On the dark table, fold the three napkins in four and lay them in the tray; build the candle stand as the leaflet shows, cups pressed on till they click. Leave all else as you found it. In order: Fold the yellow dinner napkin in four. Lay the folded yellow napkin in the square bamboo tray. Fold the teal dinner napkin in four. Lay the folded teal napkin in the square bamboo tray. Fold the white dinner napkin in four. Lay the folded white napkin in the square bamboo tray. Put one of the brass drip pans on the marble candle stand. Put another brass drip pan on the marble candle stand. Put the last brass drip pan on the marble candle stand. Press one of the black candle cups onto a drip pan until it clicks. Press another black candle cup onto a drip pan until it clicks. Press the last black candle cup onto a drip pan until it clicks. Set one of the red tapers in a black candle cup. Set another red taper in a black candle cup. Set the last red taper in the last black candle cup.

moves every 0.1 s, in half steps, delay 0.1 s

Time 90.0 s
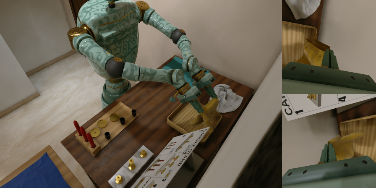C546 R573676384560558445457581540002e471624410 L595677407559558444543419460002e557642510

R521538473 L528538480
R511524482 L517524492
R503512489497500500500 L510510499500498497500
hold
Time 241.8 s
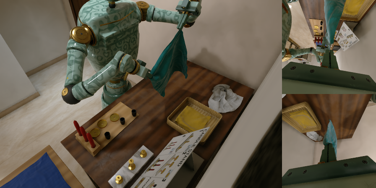C546 R510651427557571540431515571001e417649393 L545605461458571443569485429002e574625534

hold
hold
hold
hold
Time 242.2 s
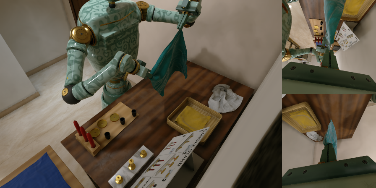C546 R510651427557571540431515571001e417649393 L545605461458571443569485429002e574625534

hold
hold
hold
hold
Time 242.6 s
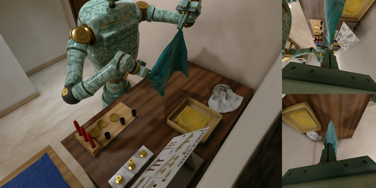C546 R510651427557571540431515571001e417649393 L545605461458571443569485429002e574625534

R508500506501500499500 L501498501500500500490
R518502514504500496500
R530504527510502493500
R542506537515502489500
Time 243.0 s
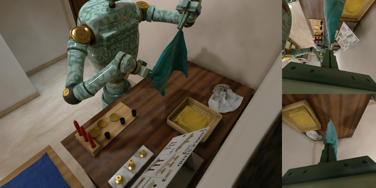C546 R512651428558570542431515571001e418650394 L545605461458571443569485429001e574625534

R548512543518504487500 L499498501
R546516545520510487500
R543522542522516488500e516562542
R542528540522520488500e510570550
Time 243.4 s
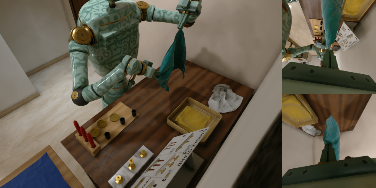C546 R521654437565559548435511575001e424659399 L545605461458571443569485429001e574624534

R539532537522522488500
R534536534522522488500
R524530524516518491500
R512520513509512495500
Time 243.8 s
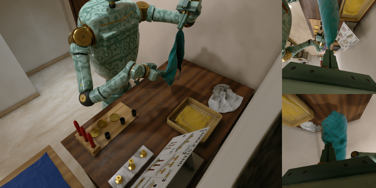C546 R530661445577545546447503585001e426673410 L545605461458571443569485429001e574624534

R505508506506506497500
hold
hold
hold
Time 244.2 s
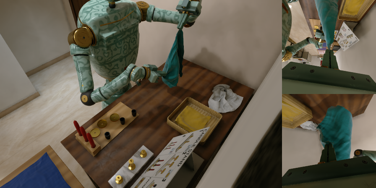C546 R532664447580541544452500588001e425677415 L545605461458571443569485429001e574624534

hold
hold
R497500497
R496502493
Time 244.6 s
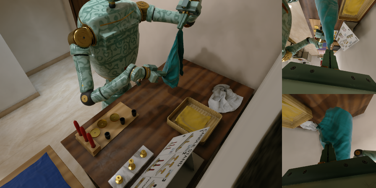C546 R532663447580541544452500588001e425677415 L545605461458571443569485429001e574625534

R496502493
hold
hold
hold
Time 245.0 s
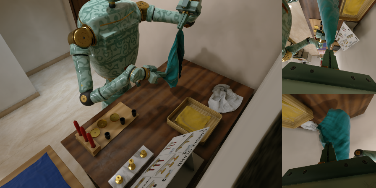C546 R532664446580541544452500588001e424677414 L545605461458571443569485429001e574625534

R493498498500500500529
R485500495500500500534
R474502489
R465506486500500500509
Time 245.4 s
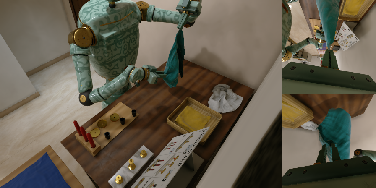C546 R530664445580541544452500588031e423677414 L545605461458571443569485429001e574625534

R461512481
R461520478500500500504
R464524479
R468526480e457504509
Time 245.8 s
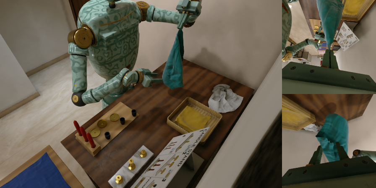C546 R522667441580541544452500588044e412676413 L545605461458571443569485429001e574625534

R477524483
R485518489
hold
R497502500500500500503
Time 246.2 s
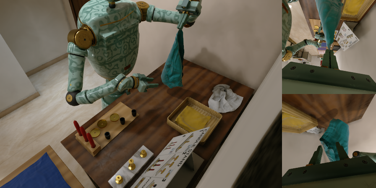C546 R517672437580541544452500588044e405676414 L545605461458571443569485429001e574625534

hold
hold
hold
hold
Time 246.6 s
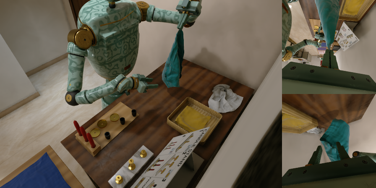C546 R517672437580541544452500588047e405676415 L545605461458571443569485429001e574625534

hold
hold
hold
hold
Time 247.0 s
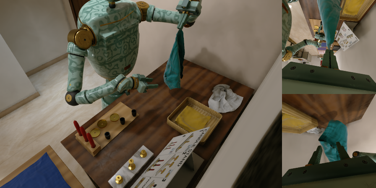C546 R517672437580541544452500588047e405676415 L545605461458571443569485429001e574625534

hold
hold
hold
hold
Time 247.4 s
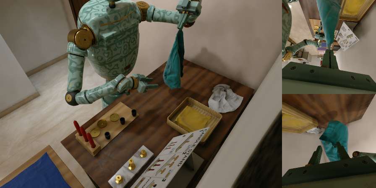C546 R517672437580541544452500588047e405676415 L545605461458571443569485429001e574625534

hold
hold
hold
hold
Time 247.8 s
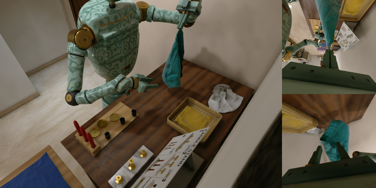C546 R517672437580541544452500588047e405676415 L545605461458571443569485429001e574625534

hold
hold
hold
hold
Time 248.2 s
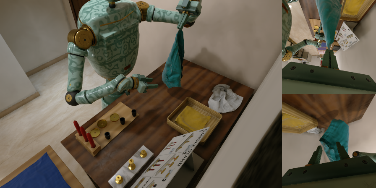C546 R517672437580541544452500588047e405676415 L545605461458571443569485429001e574625534

hold
hold
hold
hold
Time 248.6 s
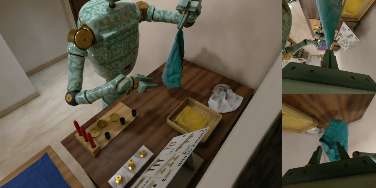C546 R517672437580541544452500588047e405676415 L545605461458571443569485429001e574625534

hold
hold
hold
hold
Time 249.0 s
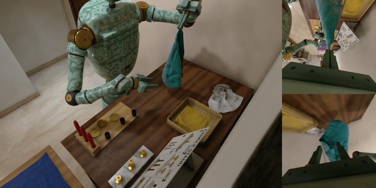C546 R517672437580541544452500588047e405676415 L545605461458571443569485429001e574625534

hold
hold
hold
hold
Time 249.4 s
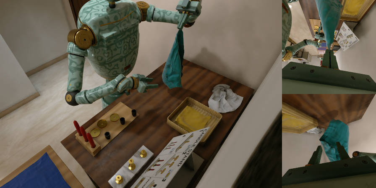C546 R517672437580541544452500588047e405676415 L545605461458571443569485429001e574625534

hold
hold
hold
hold
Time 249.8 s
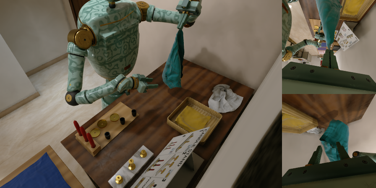C546 R517672437580541544452500588047e405676415 L545605461458571443569485429001e574625534

hold
hold
hold
hold
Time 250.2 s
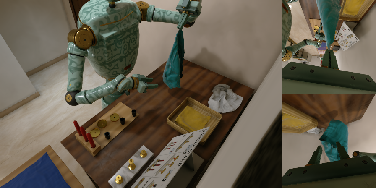C546 R517672437580541544452500588047e405676415 L545605461458571443569485429001e574625534

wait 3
R501498501500500500497
R505494509499504499500
R512488516500508497497
R520482528503514494500
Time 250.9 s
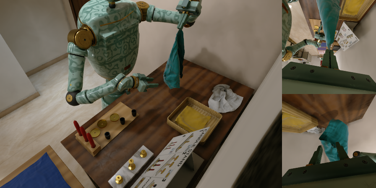C546 R518671438581540542454500589041e405677415 L545605461458571443569485429001e574625534

R531480537503520492495
R538484539502524490500
R539488537503524489497e541548574
R541498530503516494500e542538564
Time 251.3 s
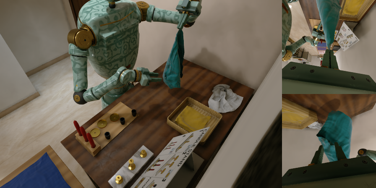C546 R525668446589534530467501595033e411683423 L545605461458571443569485429001e574624534

R543508520501508499500
R535512512
R522510504
R510504502
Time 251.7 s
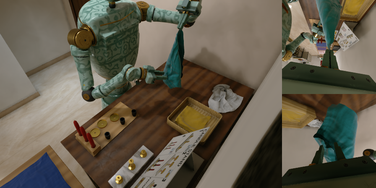C546 R533669450591532526473500596033e420689433 L545605461458571443569485429001e574624534

hold
hold
R500500500
hold
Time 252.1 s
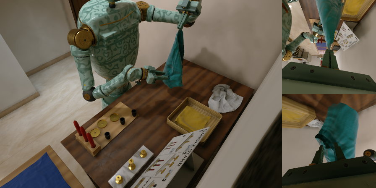C546 R534670450591532526473500596033e421689433 L545605461458571443569485429001e574624534

hold
hold
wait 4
R497496497499500499513
R497494494499500499517
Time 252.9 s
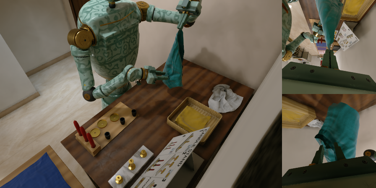C546 R534670450591532526473500596033e421689433 L545605461458571443569485429001e574625534

R500494494500500500500
R503496497
R503498497
hold
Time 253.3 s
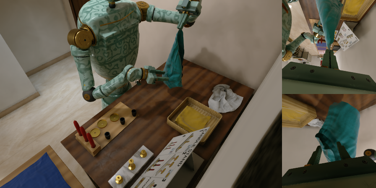C546 R534669449591532526473501596050e421688432 L545605461458571443569485429001e574625534

hold
R499500501
hold
hold
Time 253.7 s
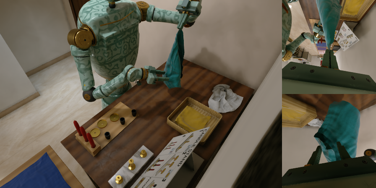C546 R534669449591532526473501596050e421688432 L545605461458571443569485429001e574625534

hold
hold
hold
hold
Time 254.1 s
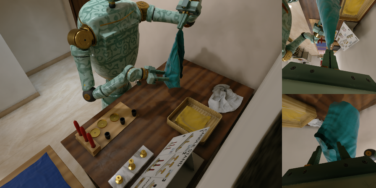C546 R534669449591532526473501596050e421688432 L545605461458571443569485429001e574625534

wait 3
R501500501500500500480
R501502501500500500464
R501502501
hold
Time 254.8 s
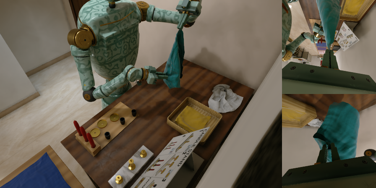C546 R535669449591532526473500596014e422688432 L545605461458571443569485429001e574625534

hold
R500498500500500500493
R500498500500500500493
hold
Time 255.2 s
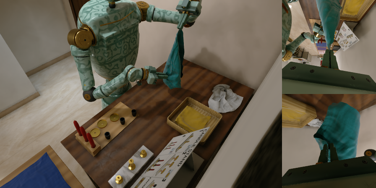C546 R535669449591532526473500596008e422688432 L545605461458571443569485429001e574625534

hold
hold
hold
hold
hold
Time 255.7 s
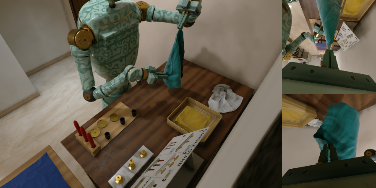C546 R535669449591532526473500596008e422688432 L545605461458571443569485429001e574625534

hold
hold
hold
hold
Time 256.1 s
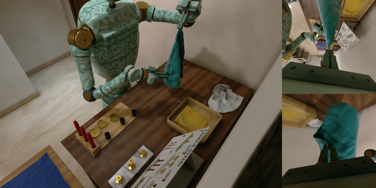C546 R535669449591532526473500596008e422688432 L545605461458571443569485429001e574625534

hold
hold
hold
hold
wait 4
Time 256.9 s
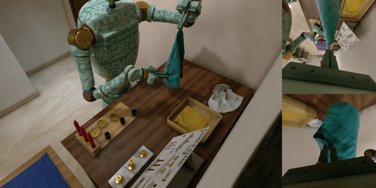C546 R535669449591532526473500596008e422688432 L545605461458571443569485429001e574625534

hold
hold
hold
hold
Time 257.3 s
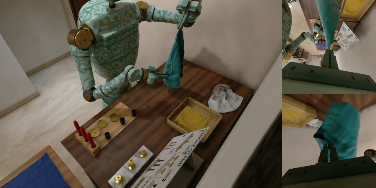C546 R535669449591532526473500596008e422688432 L545605461458571443569485429001e574625534

hold
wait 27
R496492498497498503500 L507500505
R495482494493494507500 L514500509501498499500
R492468488487488512500 L526502514504498496500e502496509
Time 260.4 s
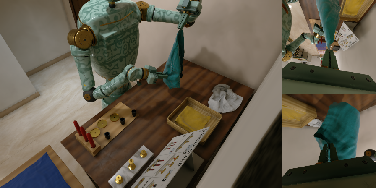C546 R534668448590534526472502596008e422688431 L546605462458571443569485429001e574625534

R488454481481484518500 L536502516505496493500e504494513
R487448477478482520500 L540506517505496493500
R486446475478480520500 L539508519505496493500
R487446474476480522500 L535510517505496493500
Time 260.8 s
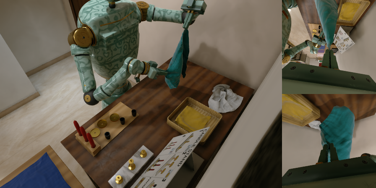C546 R532659444582549530460511591008e429677416 L554606465462574445570484431001e575623538

R487448471476480522500 L529512514503496494500
R486448470476480522500e535412446 L528518513503496494500
R486448470478482520500 L528526513503496494500
R487448468476484522500 L528532513503498494500
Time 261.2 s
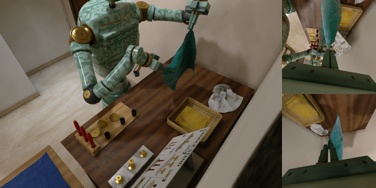C546 R529648437568567530445519582008e437658401 L561609468467577446572483432001e576623542

R487452465478488523500 L526538511503498494500
R486452461478490526500 L522542510505498493500
R488452460478490526500 L519546509505498493500
R489452458479492525500 L518548508503498494500e494538508
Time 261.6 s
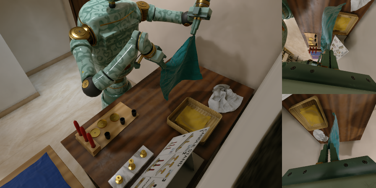C546 R526637429552582523435521573008e443637394 L566618470472580447572481433001e576628546

R490458463479492522500 L514548506502498496500
R493468471485494516500 L508538503503498497500
R494478481491498511500 L504524502503498497500
R496490490494500505500 L501510501
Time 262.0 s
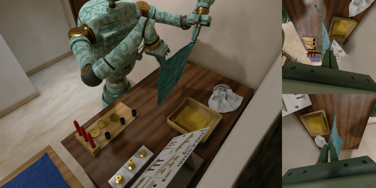C546 R525629421538591514428520567008e446620392 L569627471474582448572481434001e574635547

hold
L500500503
R499498501
hold
